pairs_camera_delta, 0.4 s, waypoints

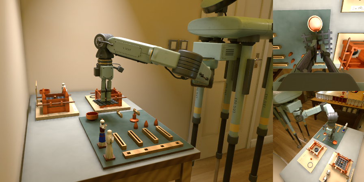R -142 28 965, -3 97 24, -39 -24 89, 9. Base. Camera 383, 3 -97 -25

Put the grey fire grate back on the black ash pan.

position x=-8 y=-65 z=+143 rotation rx=+0.4 ry=+0.0 rz=+0.0 grip=-9 | base forward=+0 left=+0 turn_left=+0.0
